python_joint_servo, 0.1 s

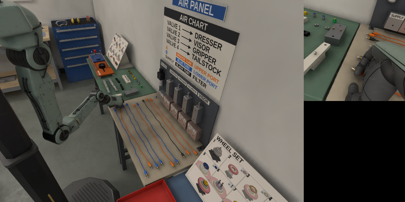R joints -19 -10 107 -16 -56 58, 537 137 7, 20 35 -92, 89 -47 1, 9, tips 22 36 129, 23 76 131, 8 53 90, -13 48 80. Torso joints 744. Base. Camera -123 -789 889, 61 52 -60, 65 -76 1
arm.servo_j([-0.324, -0.170, 1.870, -0.271, -0.985, 1.010])
arm.gripper.move(0.009)
arm.move_thumb(0.022, 0.036, 0.129)
arm.move_index(0.023, 0.076, 0.131)
arm.move_middle(0.008, 0.053, 0.090)
arm.move_ring(-0.013, 0.048, 0.080)
torso.move(0.744)
base.move(0.000, 0.000, 0.000)

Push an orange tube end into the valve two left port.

arm.servo_j([-0.316, -0.164, 1.857, -0.256, -0.992, 1.001])
arm.gripper.move(0.011)
arm.move_thumb(0.022, 0.037, 0.130)
arm.move_index(0.022, 0.080, 0.133)
arm.move_middle(0.008, 0.052, 0.089)
